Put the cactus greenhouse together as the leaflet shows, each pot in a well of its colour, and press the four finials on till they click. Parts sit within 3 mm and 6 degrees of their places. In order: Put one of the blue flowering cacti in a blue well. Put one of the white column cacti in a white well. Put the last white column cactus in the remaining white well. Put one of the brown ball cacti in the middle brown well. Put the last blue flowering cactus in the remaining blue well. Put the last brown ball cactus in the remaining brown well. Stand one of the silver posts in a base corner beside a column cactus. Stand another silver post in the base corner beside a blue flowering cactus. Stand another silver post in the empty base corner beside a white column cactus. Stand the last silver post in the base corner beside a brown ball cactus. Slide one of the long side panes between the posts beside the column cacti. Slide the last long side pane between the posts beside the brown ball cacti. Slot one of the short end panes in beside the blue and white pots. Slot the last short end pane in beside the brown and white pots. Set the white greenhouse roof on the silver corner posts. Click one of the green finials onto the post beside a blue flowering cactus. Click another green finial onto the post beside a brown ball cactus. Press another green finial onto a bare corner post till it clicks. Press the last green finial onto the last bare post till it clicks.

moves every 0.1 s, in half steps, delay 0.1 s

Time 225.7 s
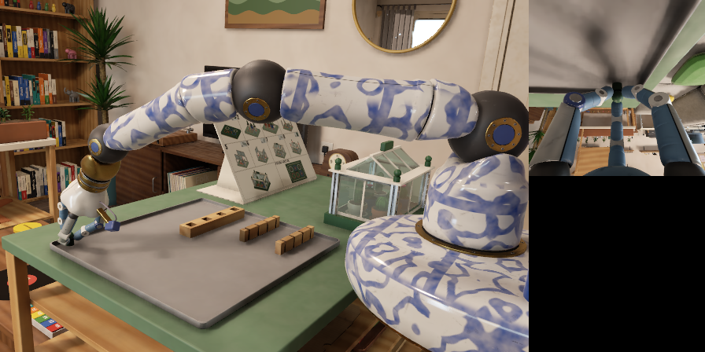C514 R402594476456585528417474450014t500486647i514508647m487508647e499510427

R502496501t500515491i481489487m519489487
R512478507t500522486i474484479m526485480
R528456516500502500500t500520488i476486482m524487483
R552442530500504500500t500522486i474484480m526485480
R570440540498506499500t500523485i472484478m527484478
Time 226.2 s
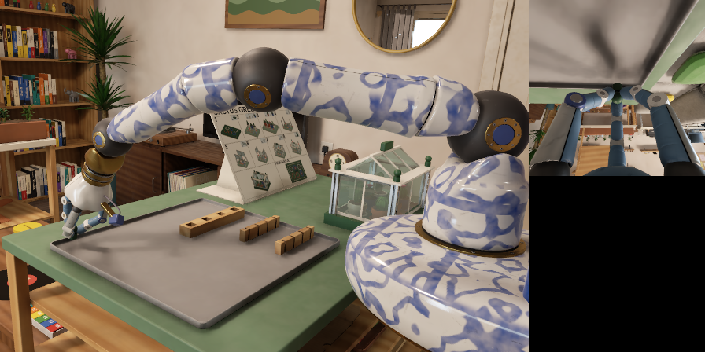C514 R406588478456585529417473451010t500488646i512507645m489507645e501498426

R581440544499508497500t500524485i472483478m528483478e531406502
R583440545499508497500i471483477e535414504
R582440547499508497500t500524484i471482476m529483477e539420508
R581440548499508497500
R582440547499508497500
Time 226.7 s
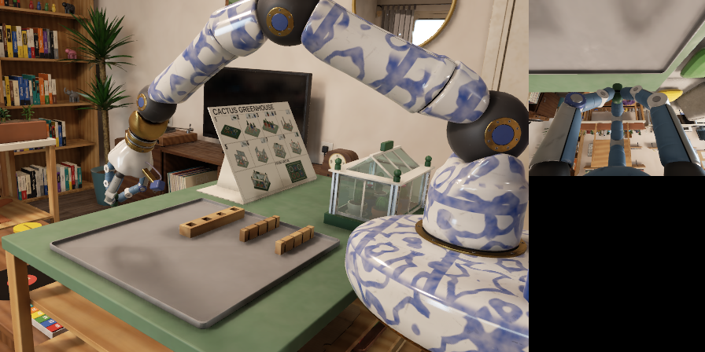C514 R427572489458585531414473456010t500488645i511507645m489507645e511475429

R582440547499508497500
R582442549499508497500
R584444550499508497500
R589452550501508498500i470482475m529482476
R592458552501508498500
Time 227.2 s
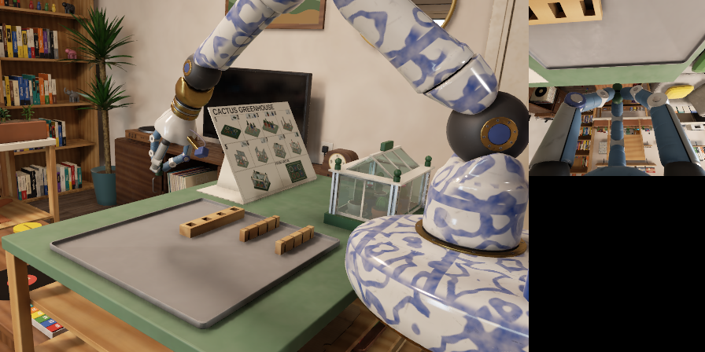C514 R451556503461586534411474463010t500488645i511507645m489507645e525459433

R594468553499508497500
R593476555498508499500e546470520
R595484556498510499500e543474522
R596490554501510498500e545478526
R596496554501508498500e546482528
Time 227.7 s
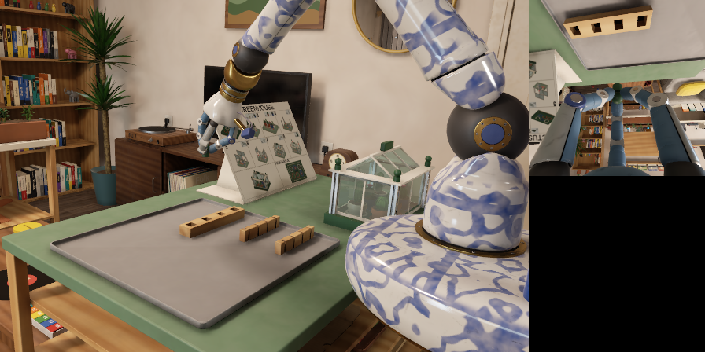C514 R476550517464586536408474470010t500488645i511507645m489507645e538450440

R596500554498508499500e543486529
R597500553498508499500e542488531
R596500554501510498500
R597500555501510498500
R596500554500508500500
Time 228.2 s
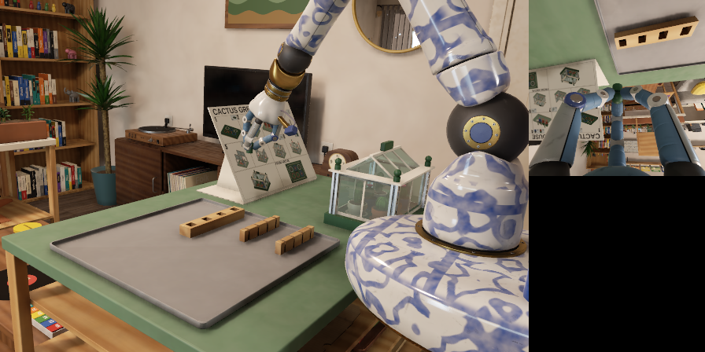C514 R499550530467586539406475476010t500488645i511507645m489507645e550447448

R597500553500508500500
R597498553501508498500
R597498553501508498500
R596500554500510500500
R596500554500510500500
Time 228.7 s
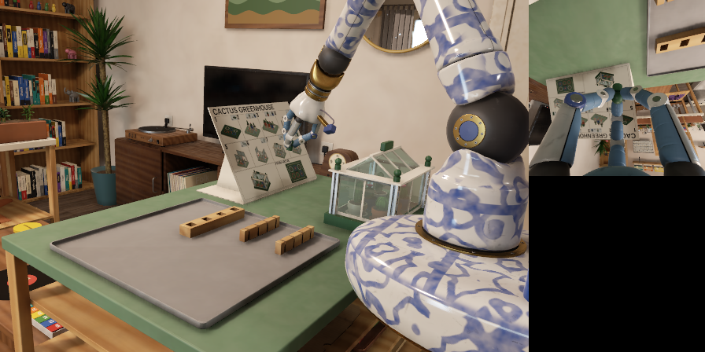C514 R525550544470586541405475483010t500488645i511507645m489507645e561447456

R597500553502508501500
R597500553502508501500e531510531
R597500553503510499500e525514533
R594500553501508498500e527516534
R597498553502508501500e531520534
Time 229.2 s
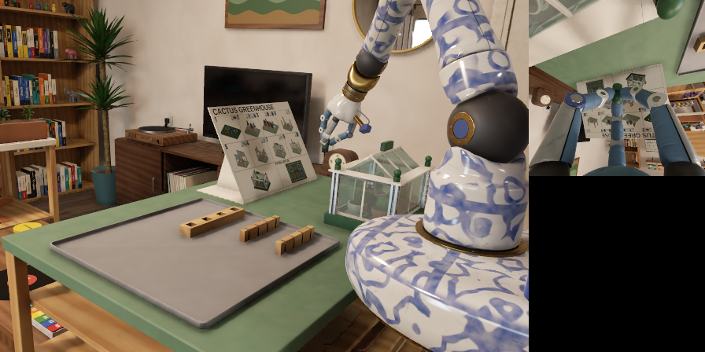C514 R551550558473586544404474491010t500488645i511507645m489507645e569450465

R598500554502510501500
R597500553502510501500
R594500553502508501500t500525484i471481475m528481476
R591502550502508501500
R574510540503506499500
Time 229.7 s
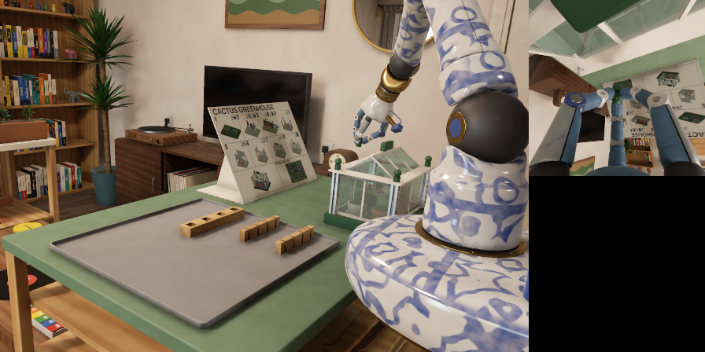C514 R576550573476585546404473498010t500488645i511507645m489507645e578458475

R550518529503504499500
R526514515
hold
R498500499500502500500
hold
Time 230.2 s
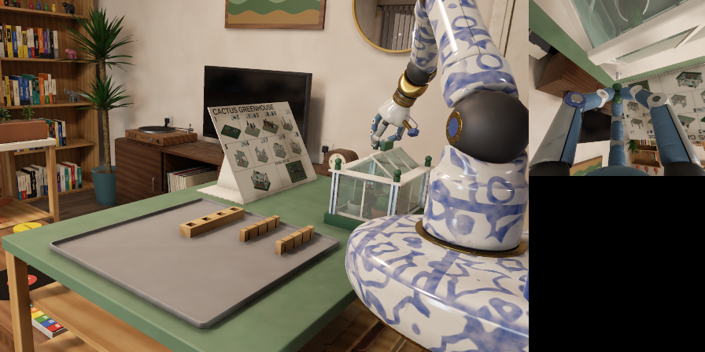C514 R586553578477585548404474500010t500488645i511507645m489507645e582461479

hold
hold
hold
hold
R500508500497500498500
R501516498493500496500
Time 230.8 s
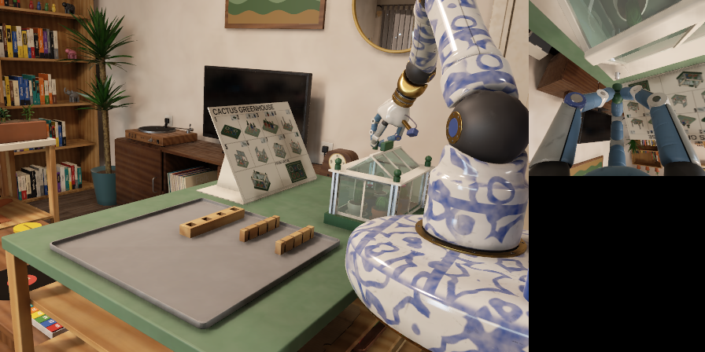C514 R586554578478585547403474501010t500488645i511507645m489507645e581462479

R500518500
R502516501
R500510500498500499500
hold
hold
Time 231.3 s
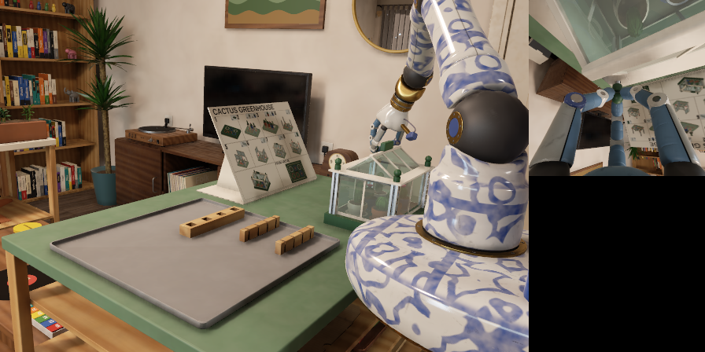C514 R586557578479587544403476502010t500488645i511507645m489507645e580464481

hold
R500508500
R500516500
R500520500
R501520498
hold
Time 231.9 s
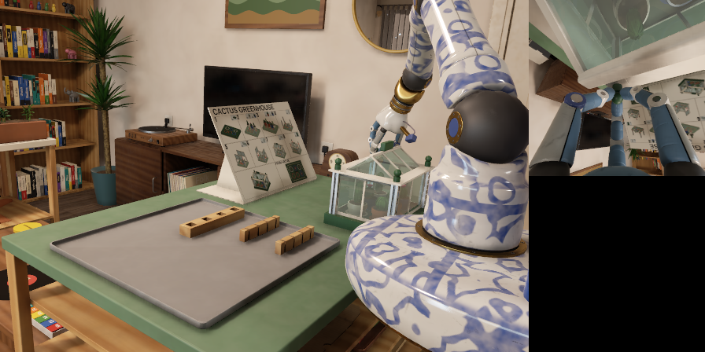C514 R586559578479587545403476502010t500488645i511507645m489507645e581464481

hold
Rt500525483i470481474m531482474
hold
R499510502
R499502502m531481474
R499494502
R500488500
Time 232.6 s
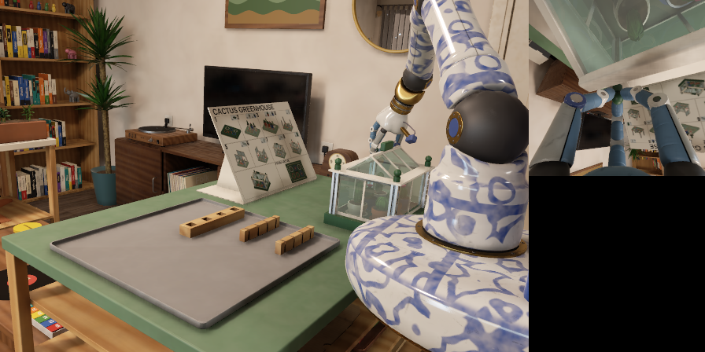C514 R586559578479587544403476502010t500488645i511508645m489507645e581464481

R500488500
hold
hold
hold
R501504498
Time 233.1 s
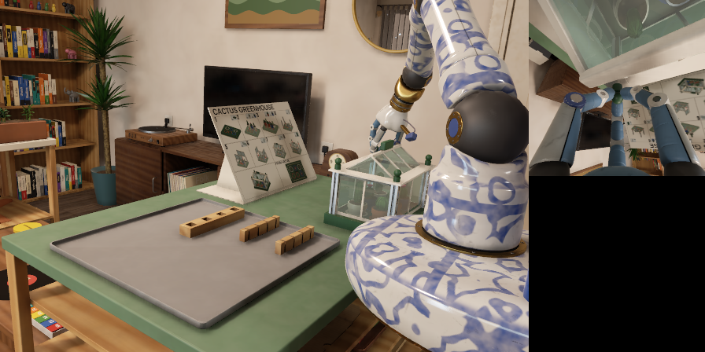C514 R586558578479587544403476502010t500488645i511507645m489507645e580464481

R500510500
R500510500
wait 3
R500502500t500514493i482490489m517489489
R500500500t500499500i499500500m501500500
Ri501500500m499500500
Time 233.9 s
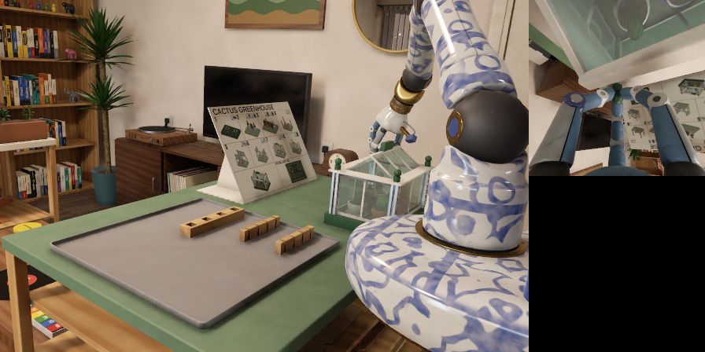C514 R586559578479587544403476502013t500486646i512508646m488508646e581464481

R501498498t500499500i501500500m499500500
R506482490t500499499i501501499m499500499
R510464478t500498499i502501499m499501499
R512448467t500497499i502501499m498502499
R510446458t500496501i503501501m497502501
R507448444t500496501i503501501m497501501e495452449
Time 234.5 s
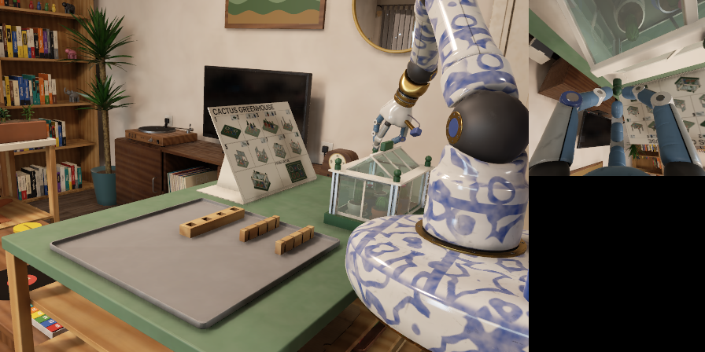C514 R588551573479587545403476502019t500483645i515509645m485509645e581456474

R504452436t500497501i502501501m497501501e494452441
R502458439t500498501i502501501e498458443
R501466450m499500501e499468453
R501480470m499500501
hold
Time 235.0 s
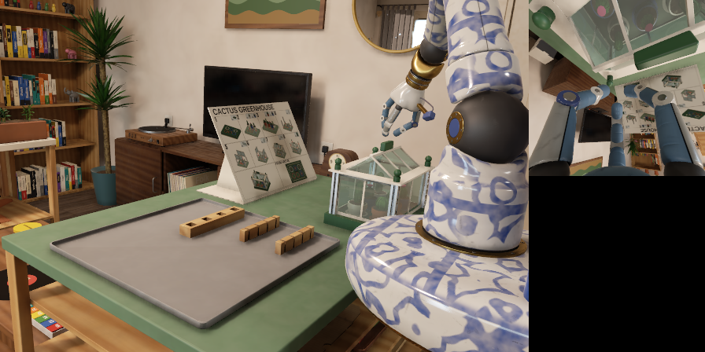C514 R589540558479587545403476502025t500479647i518511646m482510646e581447461

hold
hold
R501470498t500497500i503501500m498501500
R502440492t500491500i508504500m493504500
R504418477t500488500i510506500m490506500
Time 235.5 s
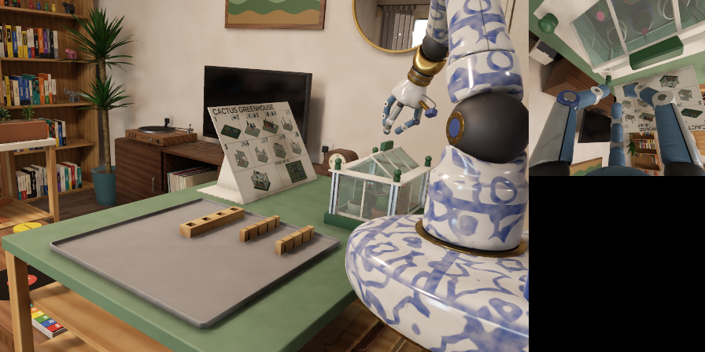C514 R589533557479587545403476502032t500476647i521512646m480512647e580445458

R508414466
R512426459
R512446459t500499500i502501500
R506472473
hold
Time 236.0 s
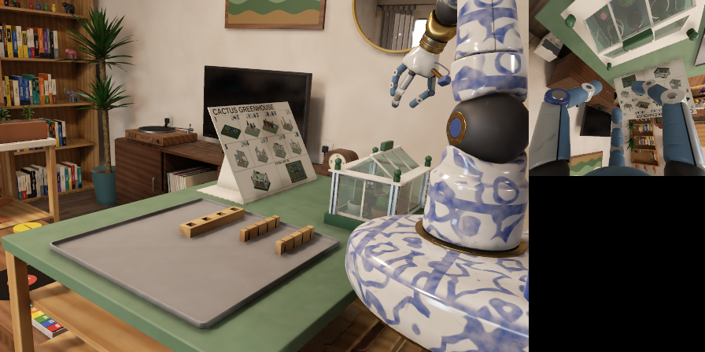C514 R591517548479587545403476502050t500467647i528517647m472516647e582439445

hold
hold
hold
R500498500
hold
